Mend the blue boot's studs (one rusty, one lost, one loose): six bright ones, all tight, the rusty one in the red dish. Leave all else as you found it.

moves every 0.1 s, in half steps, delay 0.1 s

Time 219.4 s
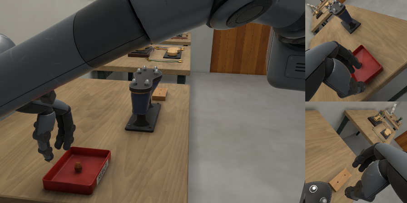C520 R503530526500600500482500598047t517515624i526579625m506579624r487540566e585472549 L451567368500600500473500404030t517476623i526430625m506430625r487460567e521491332

hold
hold
hold
hold
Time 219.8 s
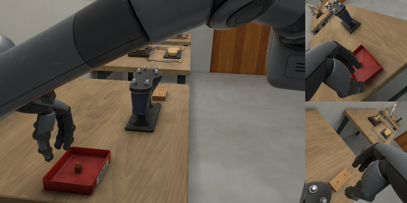C520 R503530526500600500482500598047t517515624i526579625m506579624r487540566e585472549 L451567368500600500473500404030t517476623i526430625m506430625r487460567e521491332

done
